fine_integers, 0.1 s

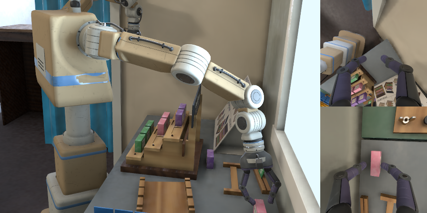R 381 -660 73, 2 -32 -95, -81 55 -21, 34, tips 0 -26 146, 0 25 146. L 376 317 337, -1 4 -100, 94 33 0, 34, tips 0 26 146, 0 -25 147. Base. Camera -296 -1306 638, 44 85 -30, 89 -45 2
38054,-66020,7257,13520,-26499,4555,3390,0,-2567,14581,0,2483,14620,37605,31668,33683,-17954,-25426,-385,3424,0,2567,14641,0,-2517,14695,0,0,0

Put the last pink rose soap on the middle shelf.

38048,-65999,7250,13522,-26495,4554,2981,0,-2167,14581,0,2083,14620,37595,31677,33687,-17959,-25433,-371,3407,0,2564,14646,0,-2506,14701,4,4,4
